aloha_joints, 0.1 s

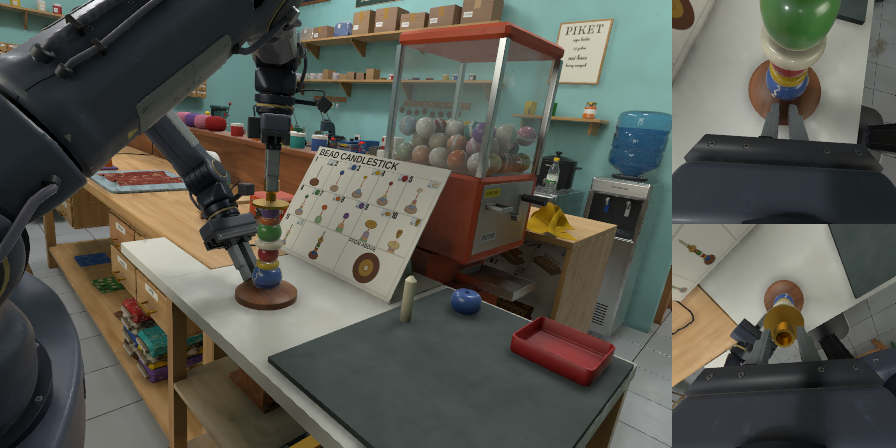R joints -24 57 28 59 -38 85 -100, 514 85 225, 0 0 -100, -48 -88 0, 36. L joints 21 48 12 99 23 32 -111, 505 130 34, 14 -64 -76, -98 -21 0, 13. Torso joints 560. Base. Camera 103 -543 355, 66 71 -26, 75 -66 9
[0.361, 0.836, 0.217, 1.726, 0.396, 0.562, -1.942, 0.12, -0.413, 0.987, 0.483, 1.022, -0.656, 1.489, -1.744, 0.33, 0.560, 0.000, 0.000, 0.000]

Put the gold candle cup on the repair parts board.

[0.358, 0.850, 0.211, 1.725, 0.393, 0.546, -1.942, 0.12, -0.453, 0.976, 0.392, 1.016, -0.586, 1.470, -1.305, 0.33, 0.559, 0.000, 0.000, 0.000]
